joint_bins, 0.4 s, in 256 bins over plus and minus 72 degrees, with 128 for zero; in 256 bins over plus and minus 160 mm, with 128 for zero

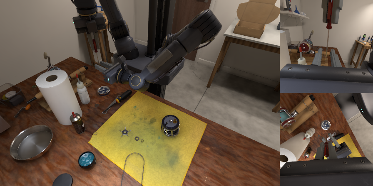R joints -41 35 -7 62 -12 94 -24, 461 7 283, 0 0 -100, -86 50 0, 11. L joints 27 42 31 103 60 63 47, 463 17 192, -1 -100 0, -100 1 0, 24. Torso joints 529. Base. Camera 863 514 594, -60 -41 -69, -56 83 0

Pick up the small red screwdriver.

128 128 128 128 128 128 128 0 134 125 125 126 124 137 130 55 128 128 128 128
